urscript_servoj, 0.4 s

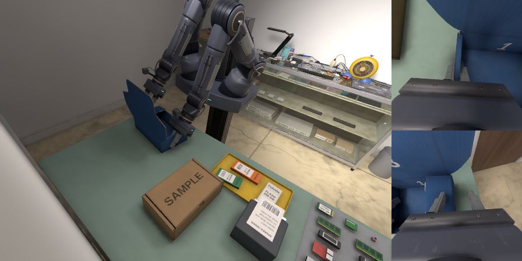R joints -59 58 -49 126 8 -14 32, 471 -123 918, 61 -12 -78, -19 -98 0, 56. L joints -21 57 -18 114 12 -23 -13, 528 105 845, 59 -10 -80, -18 -98 0, 9. Torso joints 568. Base. Camera 958 497 1405, -66 -42 -63, -60 80 10
servoj([-1.0351, 1.0163, -0.8550, 2.2014, 0.1420, -0.2410, 0.5541]) # right
rq_move(126) # right
servoj([-0.3689, 0.9997, -0.3076, 1.9834, 0.2083, -0.4026, -0.2352]) # left
rq_move(234) # left
set_torso([0.568])
set_base([0.000, 0.000, 0.0000])

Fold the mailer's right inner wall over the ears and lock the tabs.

servoj([-0.9703, 1.0949, -0.8023, 2.1618, 0.1521, -0.2966, 0.5706]) # right
rq_move(125) # right
servoj([-0.3558, 1.0163, -0.2986, 1.9809, 0.1979, -0.4362, -0.2318]) # left
rq_move(240) # left
set_base([0.000, 0.000, -0.0003])
